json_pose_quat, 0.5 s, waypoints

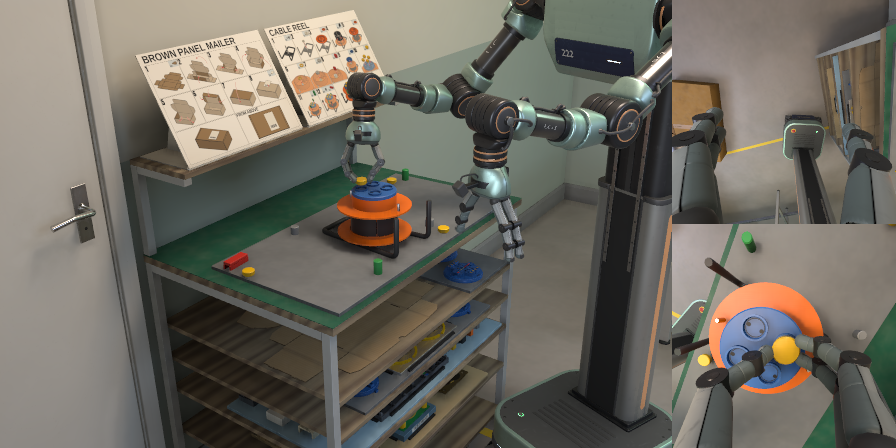R 537 -368 191, 13 12 -98, 75 -66 2, 22, tips 0 -20 145, 12 20 146, -12 20 147. L 657 237 269, 0 0 -100, 0 -100 0, 126, tips 0 75 145, 12 -74 147, -12 -74 147. Base. Camera 1536 1170 853, -47 -79 -40, -85 52 -4
{"right": {"position": [0.537, -0.368, 0.191], "rotation": [0.027, -0.907, -0.412, -0.086], "gripper": 0.022, "thumb": [0.000, -0.020, 0.145], "index": [0.012, 0.020, 0.146], "middle": [-0.012, 0.020, 0.147]}, "left": {"position": [0.657, 0.237, 0.269], "rotation": [0.001, -1.000, 0.000, 0.001], "gripper": 0.126, "thumb": [0.000, 0.075, 0.145], "index": [0.012, -0.074, 0.147], "middle": [-0.012, -0.074, 0.147]}, "base": [0.000, 0.000, 0.000]}

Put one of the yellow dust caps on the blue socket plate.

{"right": {"position": [0.536, -0.370, 0.173], "rotation": [0.025, -0.908, -0.411, -0.083], "gripper": 0.008, "thumb": [0.000, -0.003, 0.137], "index": [0.012, 0.005, 0.141], "middle": [-0.012, 0.004, 0.141]}, "left": {"position": [0.657, 0.236, 0.269], "rotation": [0.001, -1.000, 0.000, 0.000]}}
